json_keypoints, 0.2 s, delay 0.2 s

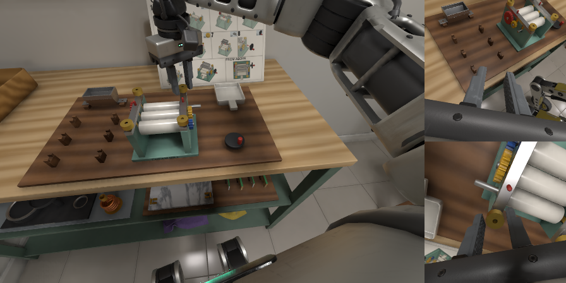R 504 -76 931, 0 0 -100, -39 92 0, 31. L 358 328 1040, 44 -63 -64, -82 -57 0, 26. Base. Head -19 50. Camera 113 -25 1167, 61 -21 -77, -32 -95 0
{"right": {"points": [503.4, -76.3, 1050.5, 513.5, -99.6, 930.5, 493.6, -52.6, 930.5]}, "left": {"points": [305.3, 404.2, 1116.5, 338.8, 315.3, 1039.7, 376.7, 341.7, 1039.5]}, "base": [0.0, 0.0, 0.000], "head": [-0.330, 0.872]}

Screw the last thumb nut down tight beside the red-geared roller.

{"right": {"points": [503.1, -75.9, 1050.8, 503.3, -85.8, 930.8, 503.3, -65.7, 930.8]}, "left": {"points": [305.3, 404.3, 1116.6, 338.8, 315.3, 1039.8, 376.7, 341.8, 1039.6]}, "head": [-0.327, 0.872]}
